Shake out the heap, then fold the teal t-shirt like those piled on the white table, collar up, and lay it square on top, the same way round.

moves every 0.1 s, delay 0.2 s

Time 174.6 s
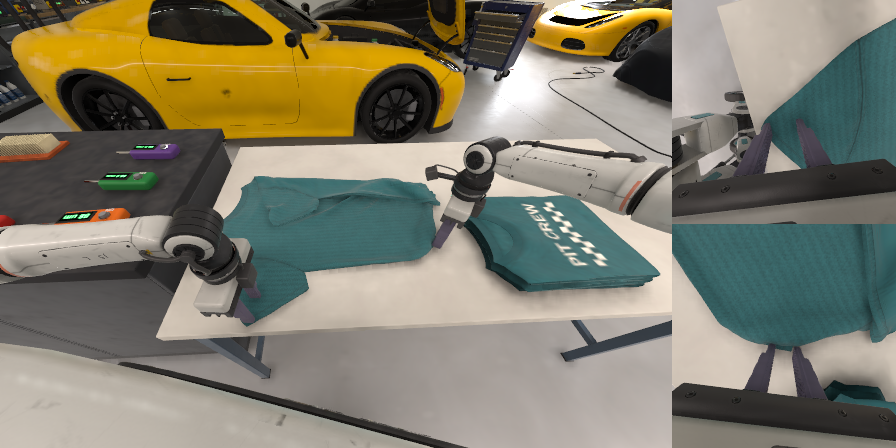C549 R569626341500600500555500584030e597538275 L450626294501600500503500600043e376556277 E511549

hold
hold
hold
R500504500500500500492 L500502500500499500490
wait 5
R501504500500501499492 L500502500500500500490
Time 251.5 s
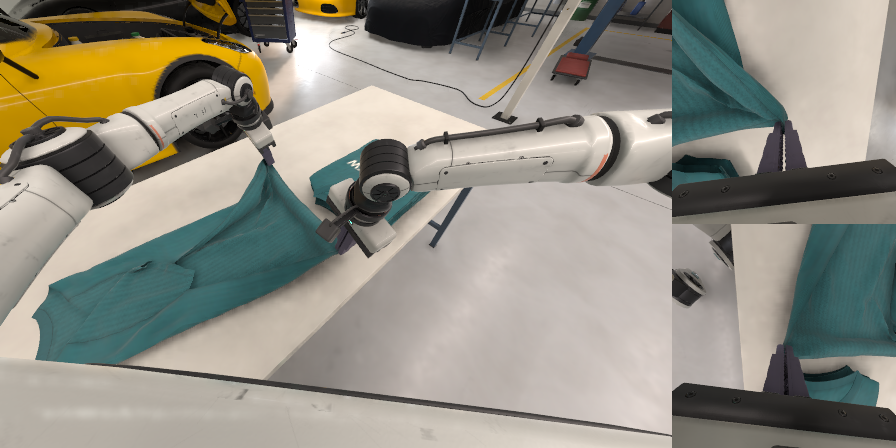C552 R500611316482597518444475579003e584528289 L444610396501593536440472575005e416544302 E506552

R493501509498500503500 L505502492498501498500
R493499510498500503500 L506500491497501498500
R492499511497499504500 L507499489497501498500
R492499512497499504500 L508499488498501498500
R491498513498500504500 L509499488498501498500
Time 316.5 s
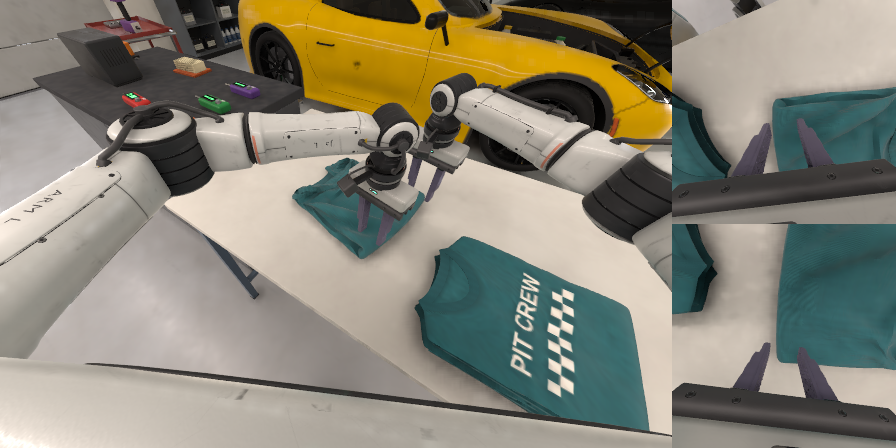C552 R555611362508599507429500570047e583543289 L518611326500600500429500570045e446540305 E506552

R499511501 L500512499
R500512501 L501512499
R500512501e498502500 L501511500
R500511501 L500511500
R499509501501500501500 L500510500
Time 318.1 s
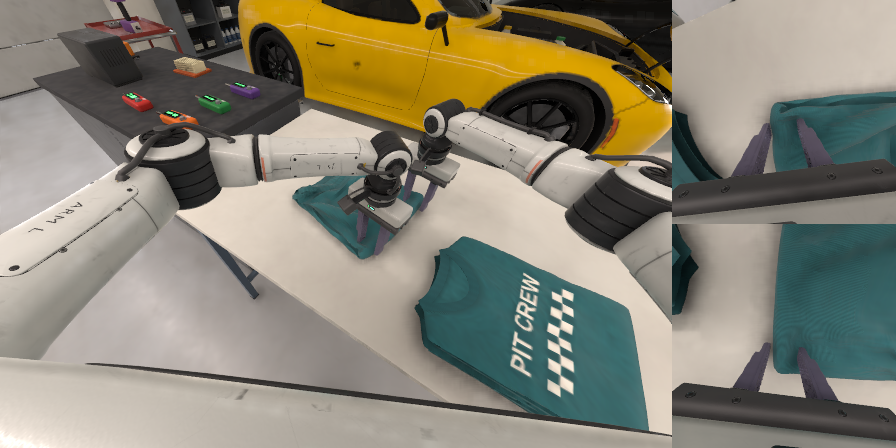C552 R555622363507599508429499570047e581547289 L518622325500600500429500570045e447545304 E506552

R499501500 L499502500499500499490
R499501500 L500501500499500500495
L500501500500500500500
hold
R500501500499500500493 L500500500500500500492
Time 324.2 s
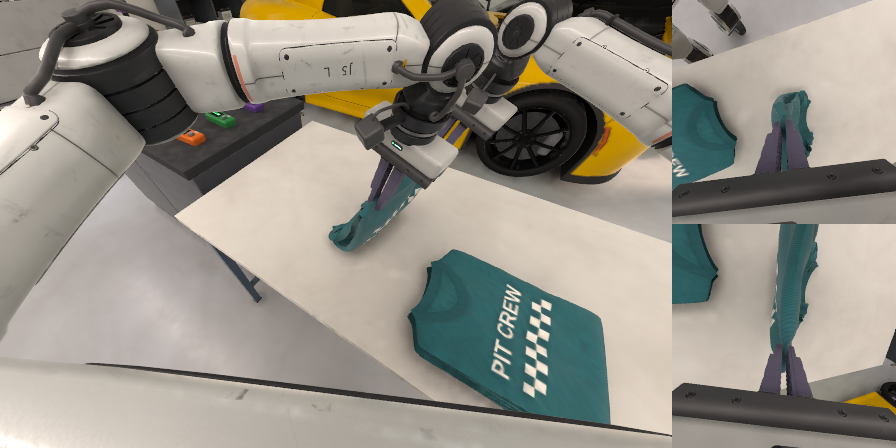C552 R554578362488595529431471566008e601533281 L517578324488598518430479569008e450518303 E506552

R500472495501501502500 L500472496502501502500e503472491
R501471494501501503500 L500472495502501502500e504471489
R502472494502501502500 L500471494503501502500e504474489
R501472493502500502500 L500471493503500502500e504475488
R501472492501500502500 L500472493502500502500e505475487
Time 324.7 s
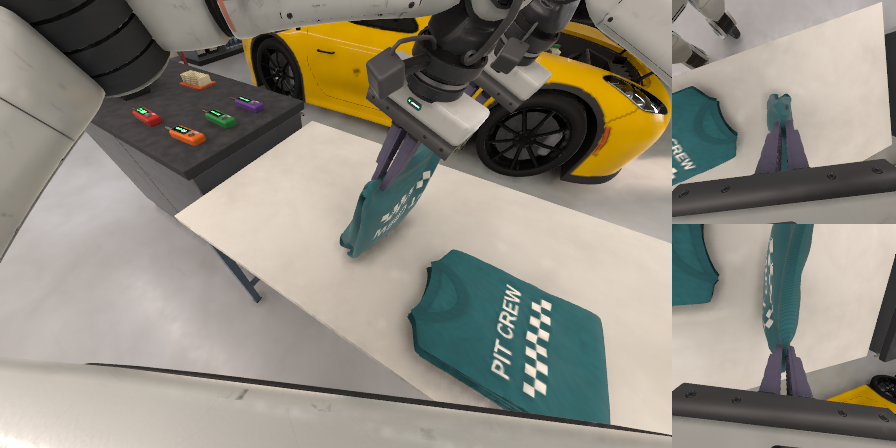C552 R554563359484593532433466566008e603527279 L517563322485596522432474569008e452504298 E506552

R502472492501501502500 L501472493502501502500e505474484
R502472491502501503500 L501472493502501502500e505474483
R502472491502500503500 L501473492502501502500e505479485
R502474491501500502500 L501475492502500502500e505481485
R502478493501501502500 L501478493501500502500e505482484
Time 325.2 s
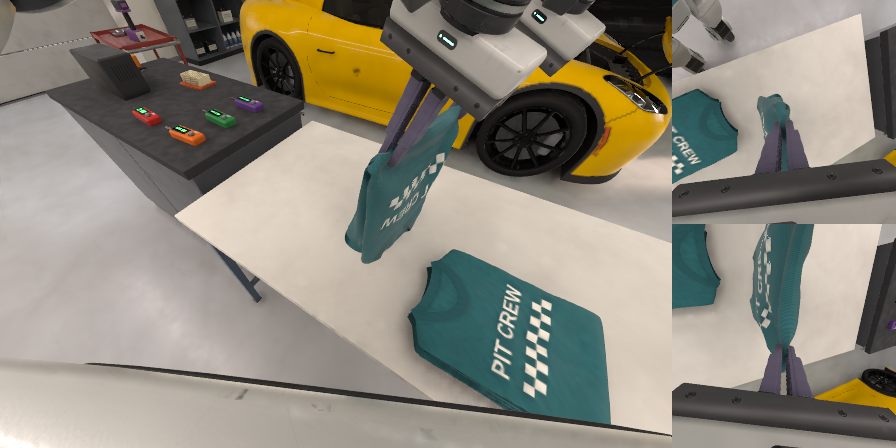C552 R555547354480591535435461565008e605522276 L517548318482595526434469569008e455491290 E506552

R501483495 L500482496501500501500e504487488
R501489496501500501500 L500488497501501501500
R500495498
hold
R500499500 L500500500
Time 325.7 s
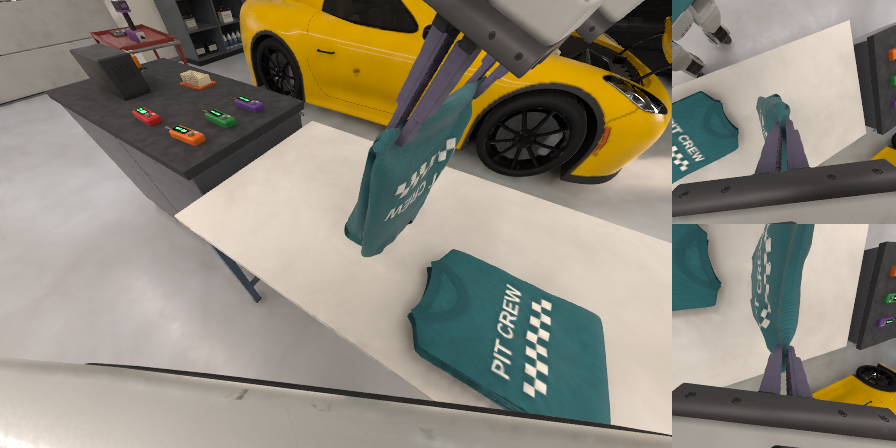C552 R555539352478591537436458565008e606519275 L517539315481594528435466569008e457485285 E506552

hold
hold
hold
hold
hold
hold
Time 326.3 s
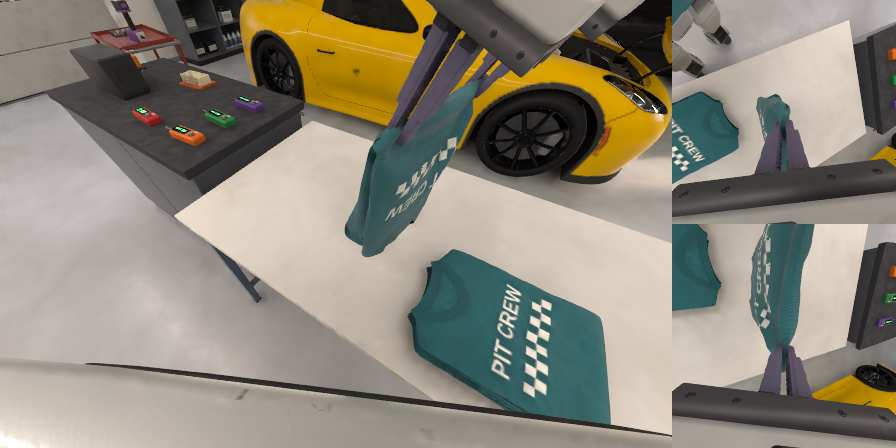C552 R555539352478591536436458565008e606519275 L517539315481594528435466569008e456485285 E506552

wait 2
R502498497500502500500 L500497500501502500500
R505495494499504501500 L500495500501504501500
R508492489499507501500 L500492499500506501500
R511490485498509501500 L500490499500509501500e497492494
R513489482498511501500 L500488499500511501500e495488491
R513489480498512502500 L501488499501512502500e495490493
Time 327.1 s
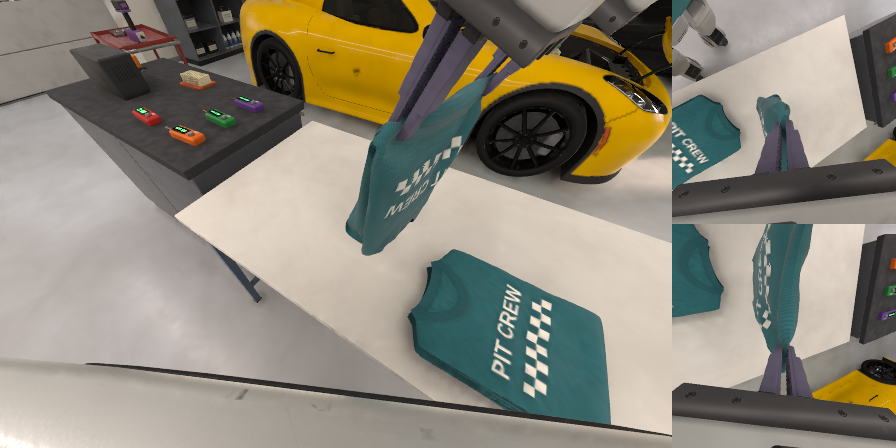C552 R559536347481591537444459572008e608517272 L517536315483594530442466574008e455483283 E506552

R513490479498513502500 L501490499501513502500e495495497
R513493479497513502500 L502492500500513501500e494498499
R512495479497512501500e510494486 L502494500500513501500
R512496478498512501500e512492483 L502496500500513501500
R511498477499513501500e512493482 L503498499500513501500
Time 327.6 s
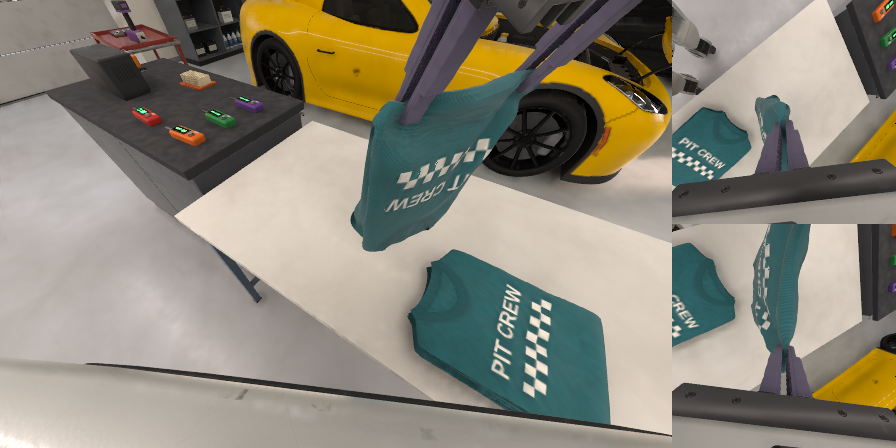C552 R566532336487592537463461584008e614515265 L518532315488593534462464585008e453480281 E506552

R511498477499513501500e511494482 L504498500501513501500
R511498477499513501500e510493482 L505499500501513501500
R510498476499513500500e510493481 L505498500500513501500
R509499475499513500500e508494483 L506499499500513501500
R509499475499513501500e507494483 L506499500500513500500
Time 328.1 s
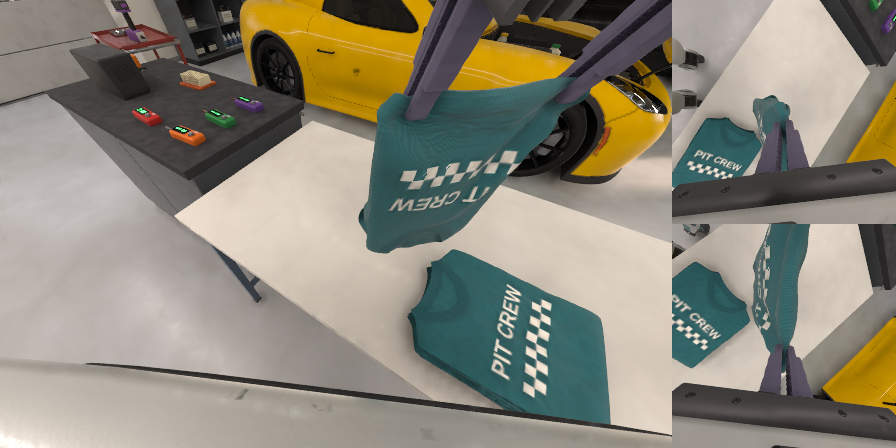C552 R572531324495592539485461591008e620512255 L520531315495593537485463592008e450481283 E506552

R508499476499513501500e507493482 L507499500500513500500
R507499477499512501500e505494485 L507499499501513501500
R506499477499512501500e504494486 L507500499501513501500
R506500477499513500500e503492486 L507500500500513500500
R505500478499513500500e503494488 L507499500500513500500
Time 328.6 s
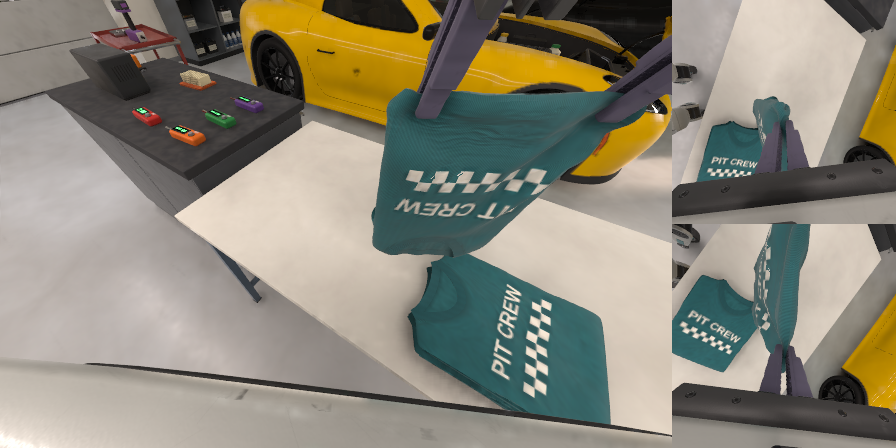C552 R576530311503592538508462592008e624508246 L524530314503593538508462592008e448482284 E506552

R503500479500513500500e502494489 L507500500500513500500
R503500478500513500500e501492487 L509500500500513500500
R503499478499513500500e501491487 L510500500500513500500
R502499478499513500500e500490487 L510500499500513500500
R502500478500513500500e500491487 L510500500500513500500
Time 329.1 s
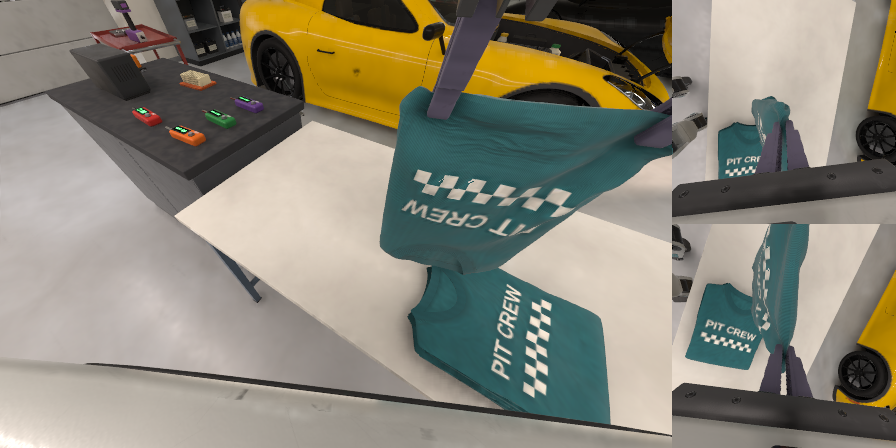C552 R578530299512593536530462587008e625505239 L529530315512593536530462588008e447484287 E506552

R501500478500513500500e499491488 L511500500500513500500
R500499479499513501500e499492491 L511500500500513500500
R499499481499512501500e498493495 L510500500500512500500
R499500483500510500500 L509499501500510500500
R499500487500508500500 L507500501500508500500
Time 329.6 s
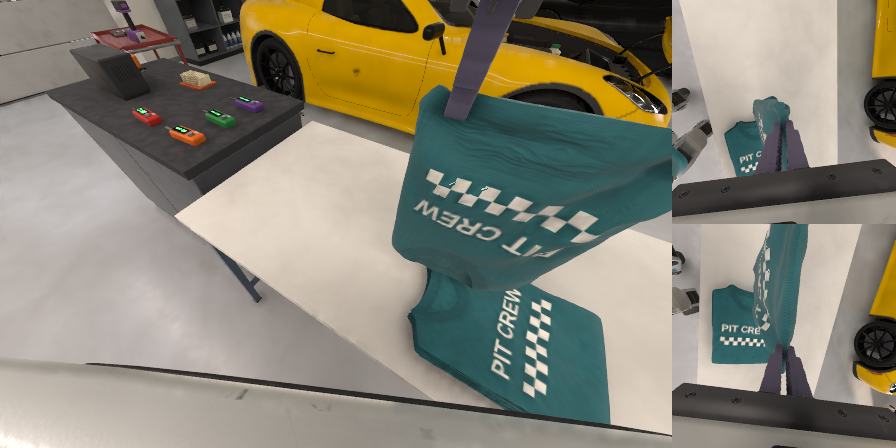C552 R579530287520593532551463578008e625500233 L534530314520593531550463578008e448487289 E506552

R499500491500505500500 L505500500501505499500
R499500496499503500500 L503500500501503499500
L500499500500501500500
hold
hold
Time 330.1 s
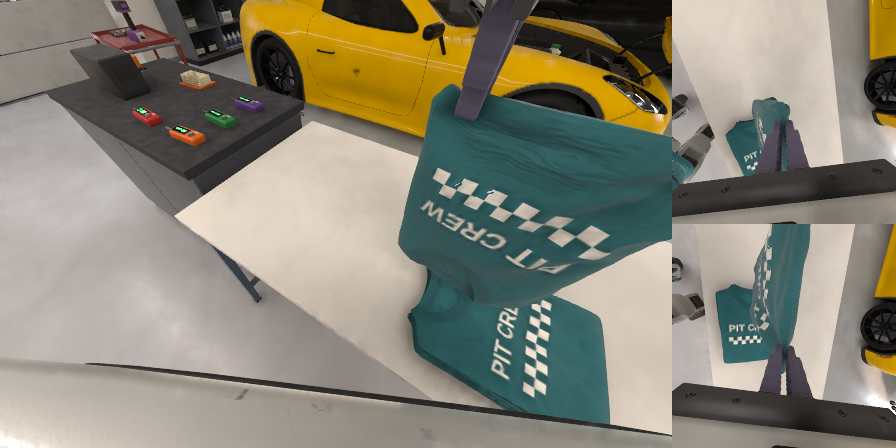C552 R578531283523593529557463573008e624499233 L537530315523593530557462573008e449488290 E506552

hold
hold
R499499501 L499500500 B500500499
B500500498
L499500501 B500500497
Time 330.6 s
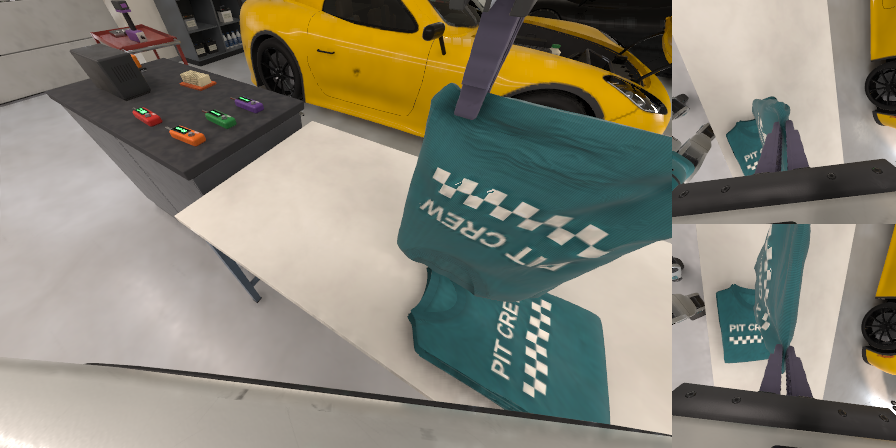C552 R578530283523593529557463573008e624499233 L536530315523593530557462573008e449488289 E506552

R499500501501499500500 L499500501 B500500496
L498500501500499500500 B500500494
R498500502500499500500 L497500501 B500500493
R497500503 L496500501500499500500 B500500493
R497500504500499500500 L495500502500499500500 B500500492
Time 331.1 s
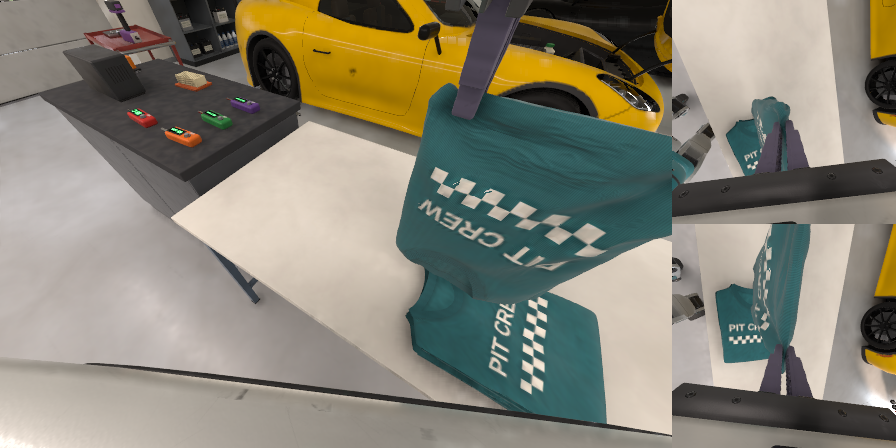C552 R577531284522593530556462574008e624499234 L536530315523593530556462574008e448488290 E506552

R496500504 L494500502500499500500 B500500491
R496500504500498500500 L494500502500499501500 B500500490
R495499505 L493499502500498501500 B500500489
R495499505500498500500 L493499502500498500500 B500500488
R494500506500498500500 L492500503500498500500 B500500487
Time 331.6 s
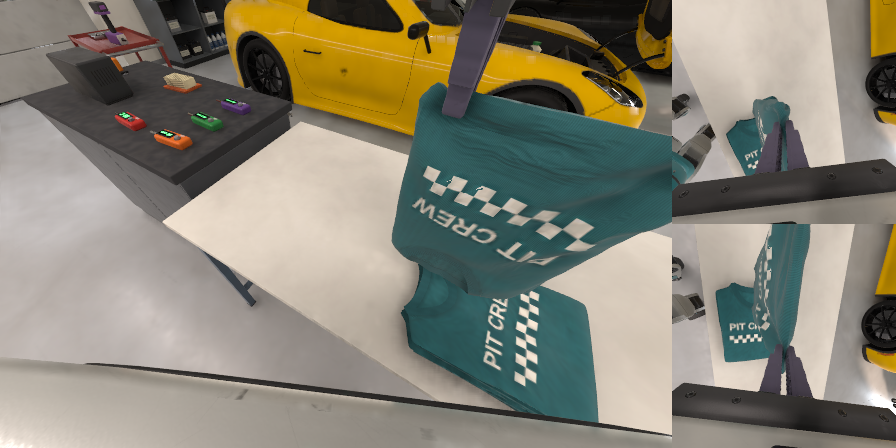C552 R575530286522593530554462575008e623497236 L532530316522593530554463576008e446488290 E506552

R494500506500498501500 L491500503500498500500 B500500486
R493500507501498501500 L490500503500498500500 B500500486
R492500507501497500500 L490500503500497500500 B500500485
R492500507500497500500 L489500503500497500500 B500500484
R492499508500497500500 L489500503500497500500 B500500483
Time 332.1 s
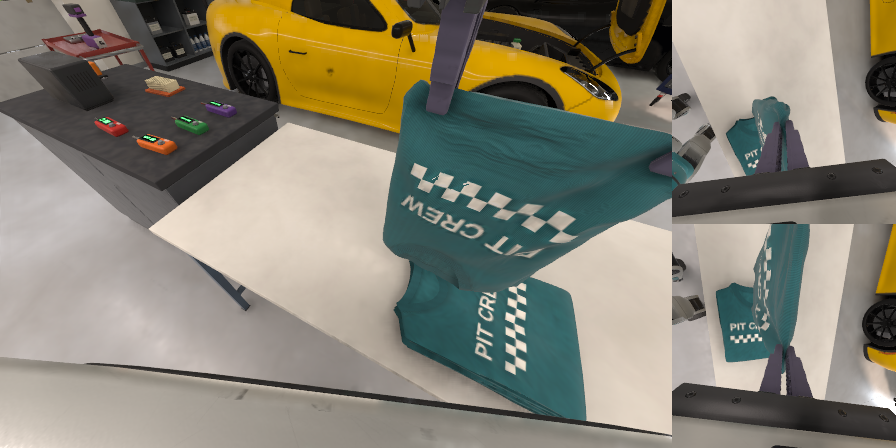C552 R571531290520593532551462578008e621496238 L528530318520593531550463578008e442488290 E506552

R491499508500497500500 L489500503500497500500 B500500482
R490500508500497500500 L488499503500497501500 B500500482
R490500509500497500500 L486499504500497501500 B500500481
R490500509500496500500e494494505 L486500503500497500500 B500500480
R489500509501496500500 L485500503500496500500 B500500480
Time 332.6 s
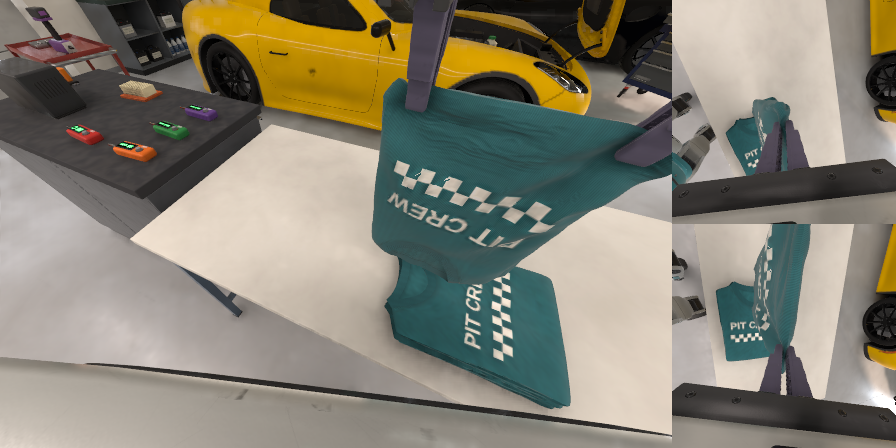C552 R567531294518593532546463581008e618494243 L521530320518593533546463581008e437488290 E506552

R488499509501496500500 L485500503500496500500 B500500480
R488500509500496500500 L485500502500496500500 B500500479
R487500510500496501500 L484500503500496500500 B500500478
R487499509500496501500 L484500503500496500500 B500500477
R487499509500496500500 L484500502500496501500 B500500477
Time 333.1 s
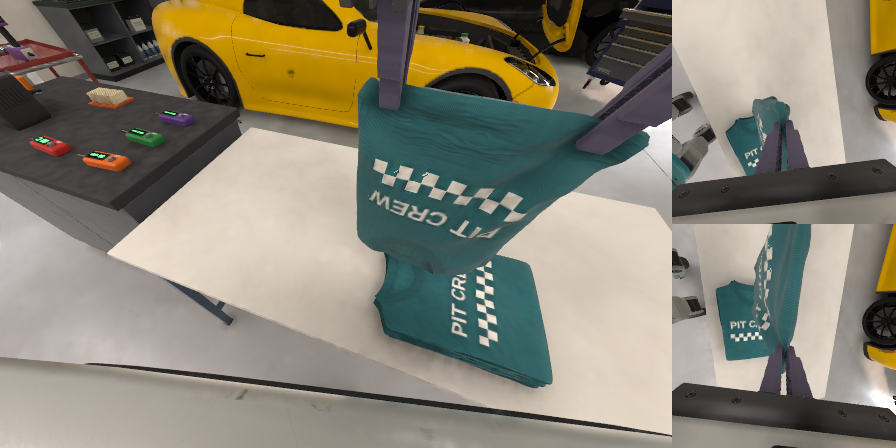C552 R560531299516593534539463584008e614491246 L513530321516593534539463584008e430488290 E506552

R486500509501496500500 L483500501500496501500 B500500477
R485500510501496500500 L482499502500496500500 B500500476
R485500509500496500500 L481499502500496500500 B500500476
R485500509500495500500 L481500501500496500500 B500500476
R484500510500495501500e490495507 L481500501500495500500 B500500476
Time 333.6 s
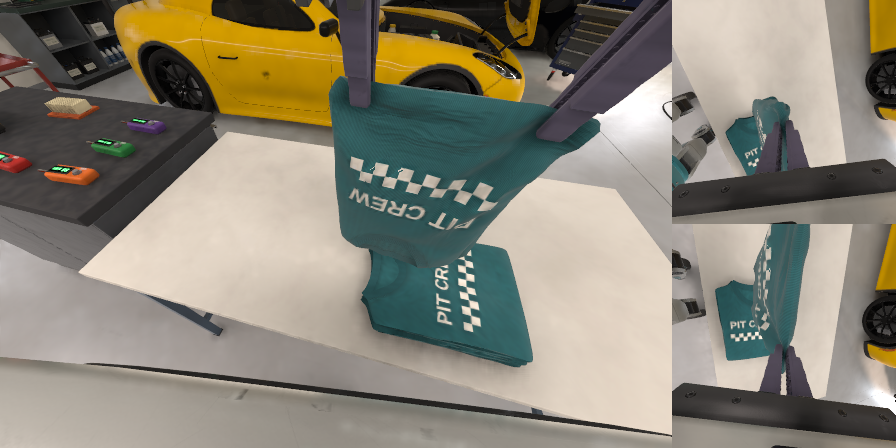C552 R552531304513593535533462587008e609489252 L503530322513593535532462587008e423489289 E506552

R484500509500495501500 L481500501500495500500 B500500475
R484499508501495500500 L482500500500495501500 B500500475
R484499508501495500500 L481500500500495501500e487498494 B500500475
R483500508500495500500 L480500499500496500500e485498493 B500500475
R482500508500496500500 L481499499500495500500 B500500475
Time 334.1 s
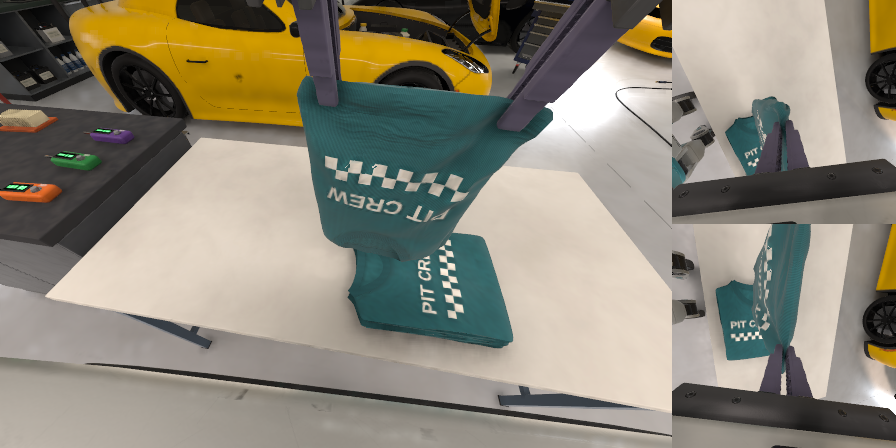C552 R544530309509593537524462589008e604487256 L493530322509593536524463590008e415489287 E506552

R482500508500496500500 L480500499500495500500 B500500475
R483500507500495501500 L481500498500495500500 B500500475
R482500507500495501500 L481500498500495501500 B500500475
R482499507501495500500 L481499498500496501500 B500500475
R482499506501495500500 L480500497500496500500 B500500475
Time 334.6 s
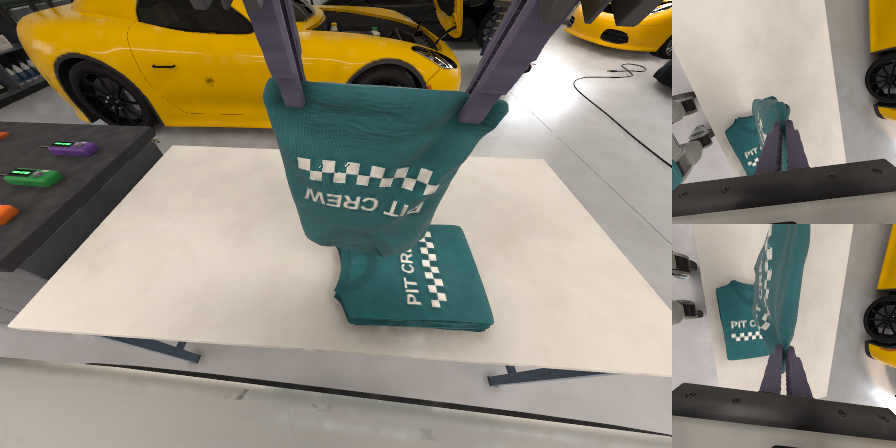C552 R534530313506593537516463591008e598486262 L482530322506593537515462591008e407489284 E506552

R482499506500495500500 L481500497500495500500 B500500476
R482500505500495500500e487496506 L481500496500495500500 B500500476
R482501505500495500500e488496505 L481500496500495500500 B500500476
R482500505500495501500 L481500496500495501500 B500500476
R483500505500496501500 L482500496499495501500 B500500477
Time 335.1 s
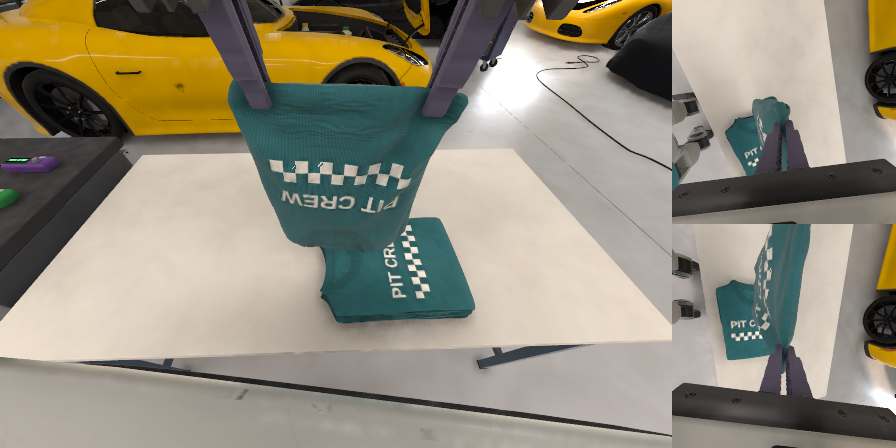C552 R524530316503593537507463592008e591484266 L472530320503593538507462592008e399491281 E506552

R483500504500496500500 L483500496499496500500 B500500477
R482499503501495500500 L482499495500496500500 B500500477
R482499503501495500500 L482499495500496500500 B500500478
R483499503500496500500 L483500494500495501500 B500500479
R484500503500496501500 L484500495500495501500 B500500479
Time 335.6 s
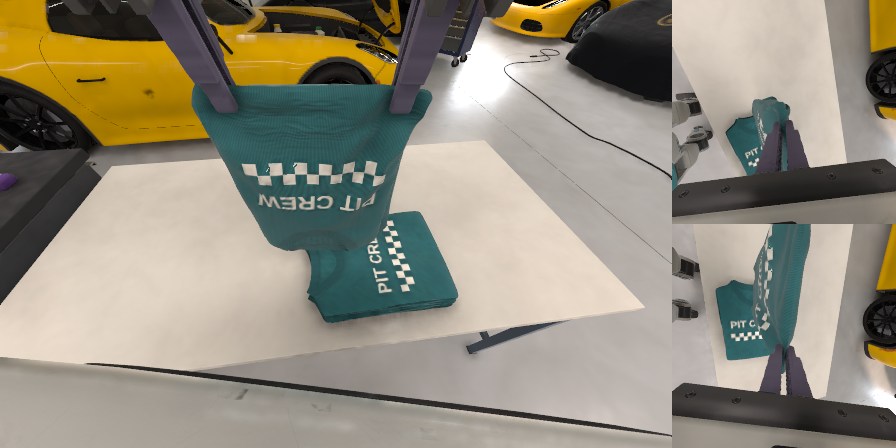C552 R514530319499593538499462593008e584484270 L462530317500593537499463593008e393493277 E506552

R484500502500496501500 L485500495500496500500 B500500479
R485500502500496500500e488497502 L485500494500496500500 B500500480
R484500501500496500500 L484500494500496500500 B500500481
R484499501500496500500 L485500494500496500500e490501490 B500500482
R485500501500496500500 L486500494500497500500 B500500482
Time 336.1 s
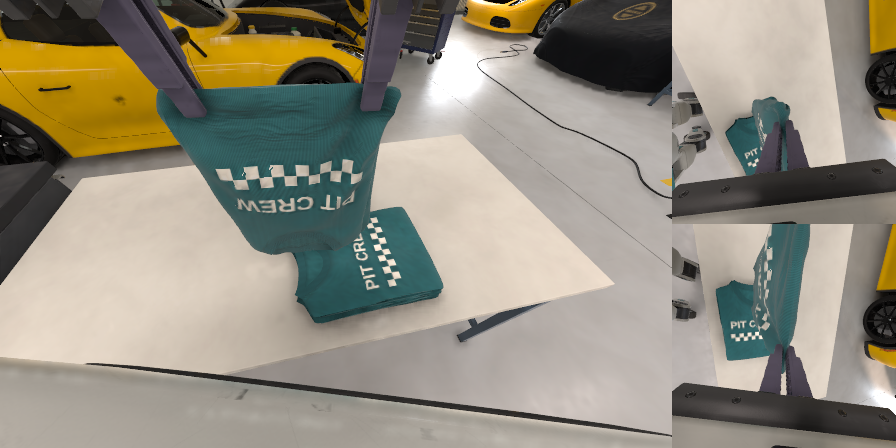C552 R505530320496593537492463592008e578484272 L453530314496593538491462592008e388495273 E506552

R486500501500496500500 L487500494500497501500 B500500483
R487500501500497501500 L488499494500497501500 B500500484
R487500501501497501500 L488499494500497500500 B500500485
R488500500501497500500 L489500494500497500500 B500500485
R488499499500497500500 L489500495500497500500 B500500486
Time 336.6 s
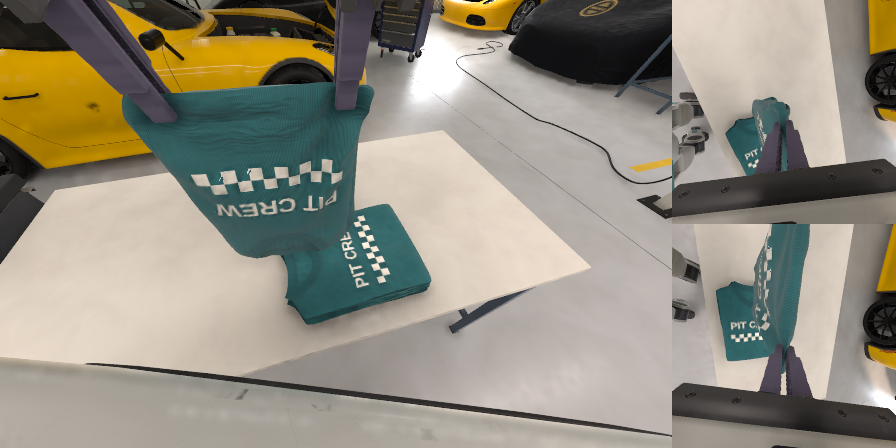C552 R498530320493593537485462591008e572484274 L446530311494593537485462591008e383496269 E506552

R489499500500497500500 L490500495500497500500 B500500487
R489500500500497500500 L490500495500497500500 B500500488
R490500500500497500500 L491500495500497500500 B500500488
R491500500 L492500495 B500500489
R491500500500498501500 L492500495499498501500 B500500491
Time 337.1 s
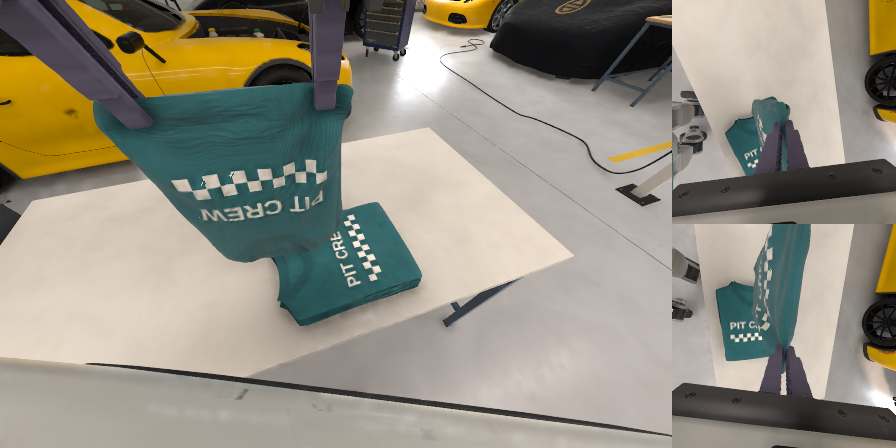C552 R492530320492593537479463590008e568484275 L441530308492593537479462590008e380498266 E506552

R491500499 L492499496499498501500 B500500492
R493499499500498500500 L493499497500498500500 B500500493
R494499500 L494500496 B500500493
R494500500500499500500 L495500496500499500500 B500500494
R495500499500499500500e496497498 L496500497500498500500 B500500495
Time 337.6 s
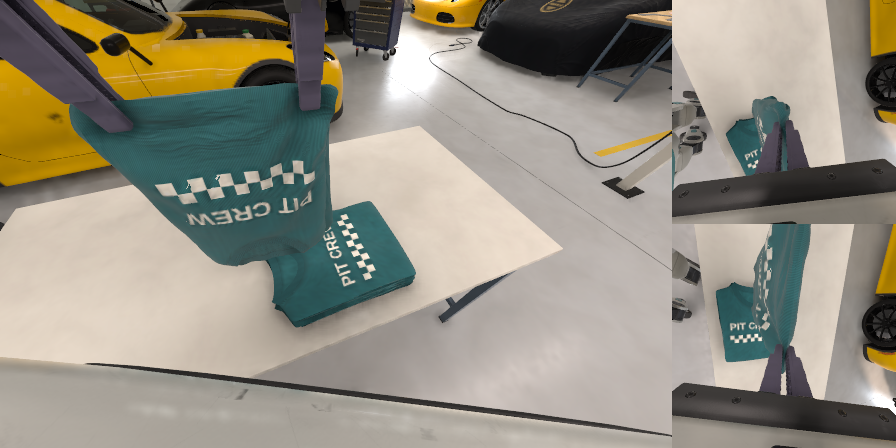C552 R487530320490593536477463590008e565485276 L437530306490593536476462590008e377499264 E506552

R496500499500499500500 L497500498 B500500497
R497499499500499500500 L497500498 B500500498
R497500500 L497500498
R498500500 L498500499500499500500
R498500500500499500500 L499500499
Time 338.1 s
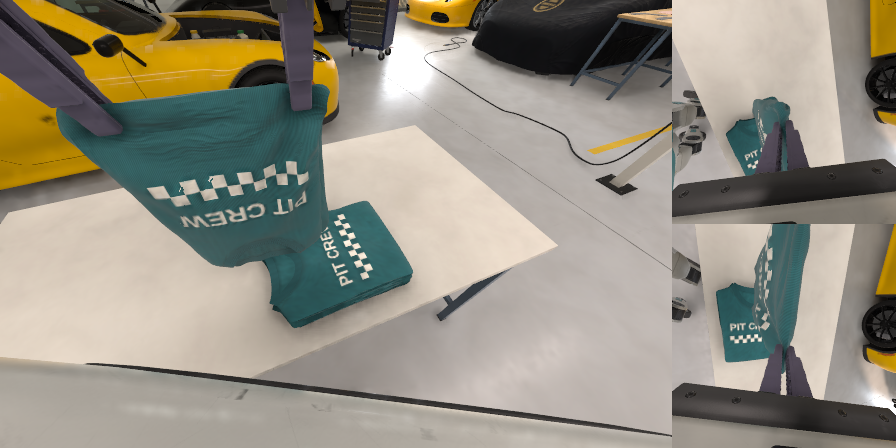C552 R485530320490593536475463589008e563484276 L435530305490593536475462589008e376500263 E506552

hold
hold
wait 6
R500500498500502501500 L500500501500502501500
R501500496499504501500 L499500503499504501500e499499498
R501499493498506502500 L498500506498506501500
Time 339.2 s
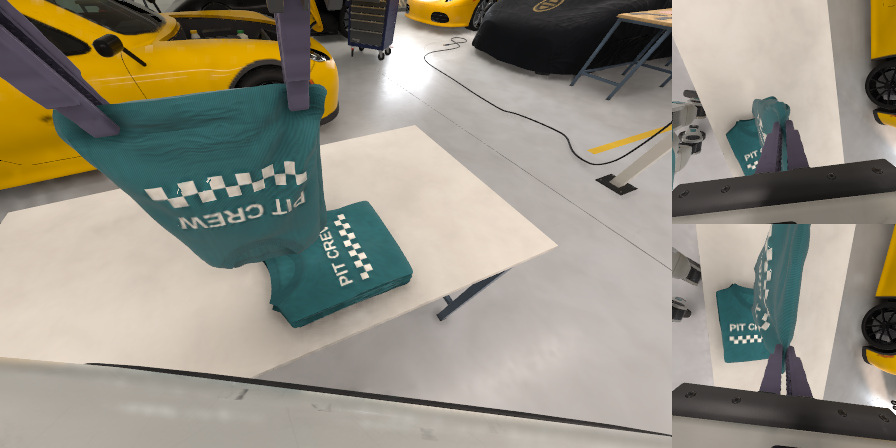C552 R485530320489593536474463589008e563484276 L435530305490593536474462589008e376500263 E506552

R501499491498507503500 L498499508498508502500e500498497
R501499490497509503500 L498500510498509503500e500496496
R501499489497510503500 L499499510498510503500e500495496
R499500488497511503500 L499499510498511503500e500498499
R499500488497511504500 L499499510498511503500
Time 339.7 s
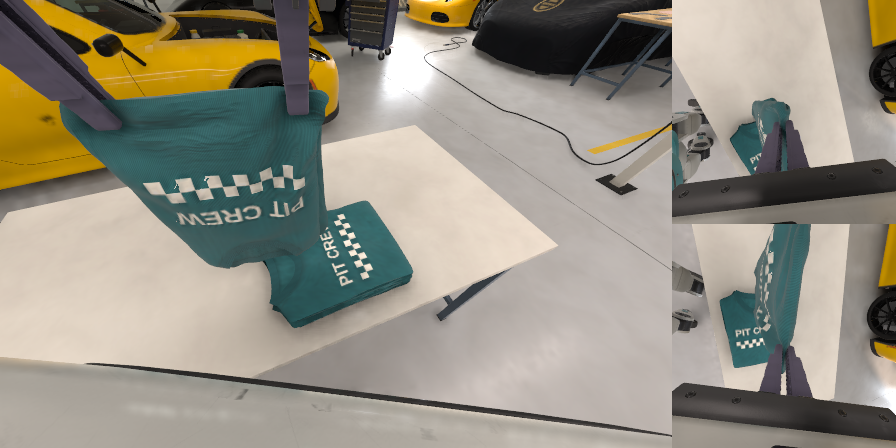C552 R485530315490594533488466593008e563483274 L434530309491594534487465593008e376499262 E506552

R499500488496510504500 L499500510498511503500
R499499489496510504500 L500500510498511502500
R499500489496510503500 L500500510498511502500
R498500489497510503500 L500500509498510503500
R498500490497511503500 L500500509498510503500e504495502
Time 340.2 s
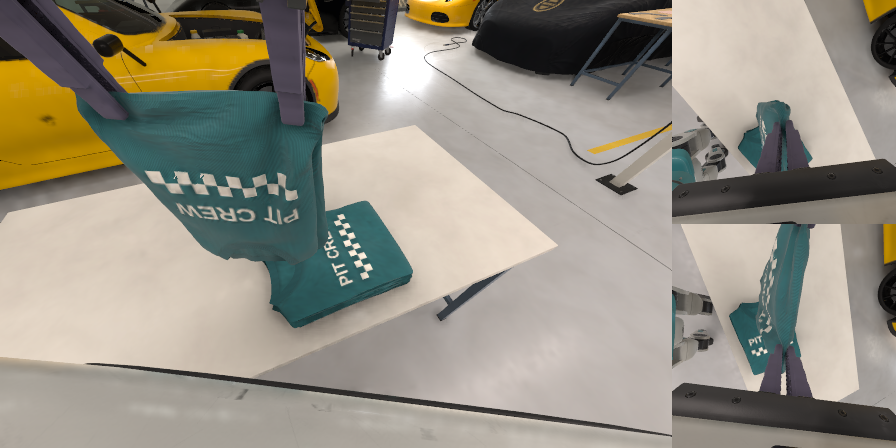C552 R485530309490595529509472595008e563481273 L433530314494595531508469595008e377499264 E506552

R498499490497511504500 L501500509498511503500e504492499
R497500490497510504500 L501499508498511503500e504494501
R497500490497510504500 L501500508498511503500e504498504
R497500492496510503500 L501500508497511503500
R496500492496510503500 L501500507497510503500
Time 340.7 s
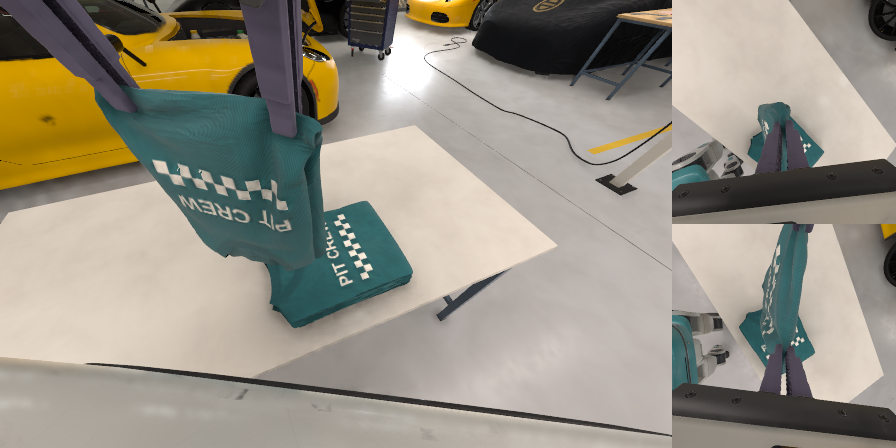C552 R483530303489596526529478593008e563480272 L434530319494596528529474592008e379497265 E506552

R496500492496511503500 L501500506498510503500
R496500492496510503500e498496496 L502500506497510503500
R495500492496510503500 L502500506497510503500e507494503
R495500492495510503500 L502501506496510503500e508490501
R495500492495510503500 L502500506496510504500e509491503
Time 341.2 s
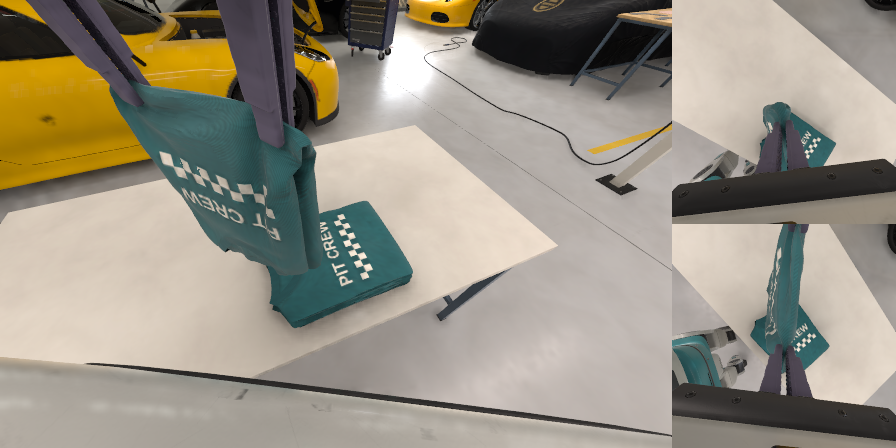C552 R481530299488597521548487587008e561478270 L435530323494597524547482586008e382496268 E506552

R494500492495510503500 L503500506496510504500e509491503
R494501492495510503500 L504501506497510504500e510491503
R493501492494510503500 L504501506497510503500e510493505
R493501492494509503500 L504501506496510503500e510495507
R492501492495509503500 L504501506496510504500e512493506
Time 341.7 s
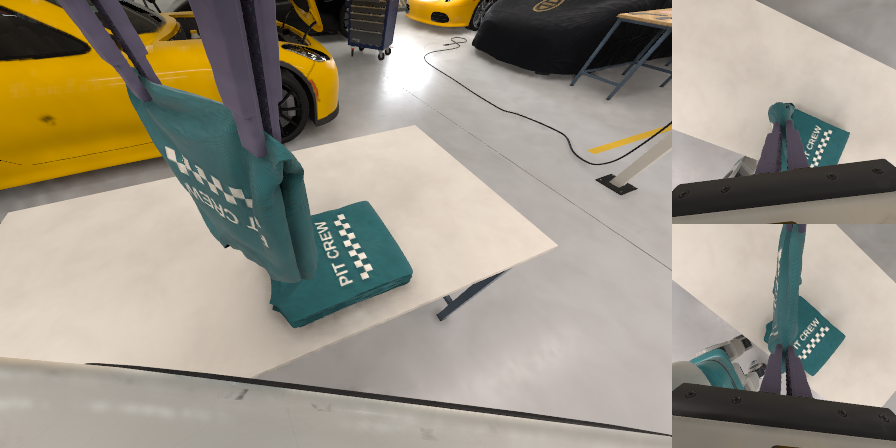C552 R478531295487598514564498577008e559478270 L436531326491598518564492577008e388491270 E506552

R492501493495510503500 L505501506496510504500e513491504
R492500492495510503500 L505500505496510503500e513492505
R491501493495510503500 L506501505497510503500e512495507
R490501493495510503500 L506502506497510504500e513494506
R490501493494510503500 L506502506496510504500e515491504
